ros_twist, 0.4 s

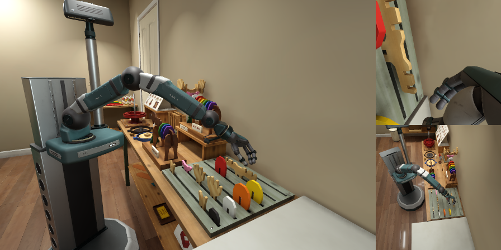R 776 309 922, 61 -27 -74, 40 92 0, 24, tips 15 27 124, 24 66 125, 7 66 125. Base. Camera 934 -396 1254, -53 81 -26, 83 55 3

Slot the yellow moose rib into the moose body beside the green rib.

twist: {linear: {x: 0.083, y: -0.095, z: -0.102}, angular: {x: 0.02, y: 0.03, z: -0.16}}
gripper: {position: 0.024}
thumb: {thumb_x: 0.000, thumb_y: 0.000, thumb_z: 0.000}
index: {index_x: 0.000, index_y: 0.000, index_z: 0.000}
middle: {middle_x: 0.000, middle_y: 0.000, middle_z: 0.000}
cmd_vel: {linear: {x: 0.000, y: 0.000}, angular: {z: 0.000}}
